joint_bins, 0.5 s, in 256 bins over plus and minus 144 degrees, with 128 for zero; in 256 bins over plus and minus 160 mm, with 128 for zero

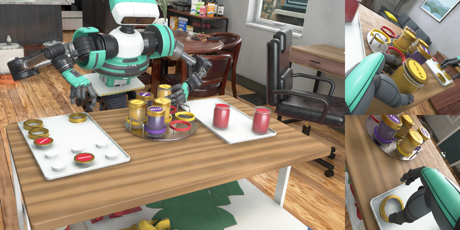R joints 144 124 -105 136 97 -78 -14, 369 -372 75, 1 2 -100, 88 48 2, 79, tips 15 0 125, 24 94 126, 6 94 125, -10 40 66, -21 39 59. L joints 36 60 -39 130 105 -25 32, 421 1 54, -32 -91 -25, -94 33 -1, 60, tips 14 -10 125, 21 -84 126, 5 -85 126, -13 -85 122, -27 -80 109. Torso joints 120. Base. Camera 1612 -966 580, -70 60 -37, 63 77 6

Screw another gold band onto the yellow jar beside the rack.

127 130 127 126 128 129 124 209 128 128 128 128 128 128 128 128 128 128 128 128 128 128 128 128 128 128 128 128 128 128 119 128 128 128 128 128 128 128 128 128 128 128 128 128 128 128 128 128 128 128
